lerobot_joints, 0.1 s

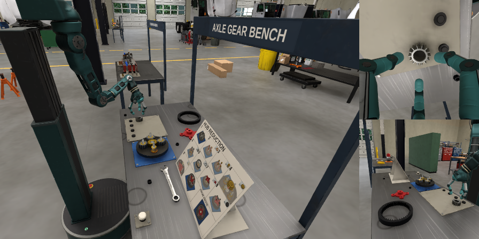R joints -41 8 101 -41 -103 -104, 385 173 78, 0 0 -100, -68 73 0, 64, tips 0 -40 152, 34 20 152, -35 20 152. Torso joints 784. Base. Camera 255 -1100 708, 30 82 -49, 94 -33 2
{"j1.pos": -41.3, "j2.pos": 8.0, "j3.pos": 100.5, "j4.pos": -41.3, "j5.pos": -102.9, "j6.pos": -103.5, "grip.pos": 43, "thumb_x.pos": 0.0, "thumb_y.pos": -40.3, "thumb_z.pos": 152.3, "index_x.pos": 34.5, "index_y.pos": 19.9, "index_z.pos": 152.1, "middle_x.pos": -35.0, "middle_y.pos": 20.2, "middle_z.pos": 152.5, "t1.pos": 784.5, "forward.pos": 0.0, "left.pos": 0.0, "turn_left.pos": 0.0}

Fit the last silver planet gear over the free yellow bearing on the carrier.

{"j1.pos": -41.2, "j2.pos": 8.9, "j3.pos": 97.0, "j4.pos": -41.6, "j5.pos": -104.8, "j6.pos": -97.2, "grip.pos": 43, "thumb_x.pos": 0.0, "thumb_y.pos": -39.9, "thumb_z.pos": 151.9, "index_x.pos": 34.5, "index_y.pos": 20.1, "index_z.pos": 152.1, "middle_x.pos": -35.2, "middle_y.pos": 20.0, "middle_z.pos": 152.4, "t1.pos": 784.5, "forward.pos": 0.1, "left.pos": 0.0, "turn_left.pos": 0.0}
